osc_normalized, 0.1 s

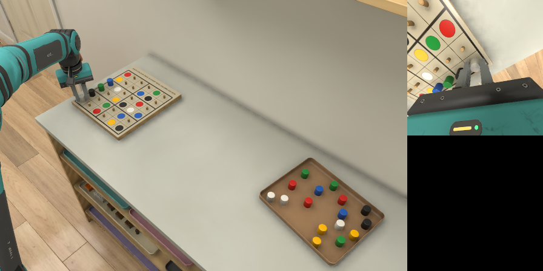R 415 687 41, 0 0 -100, -100 4 0, 20. Camera 364 -394 886, 31 61 -73, 89 -45 0

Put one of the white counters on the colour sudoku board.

[0.000, 0.000, 0.000, 0.000, 0.000, 0.000, 0.36]
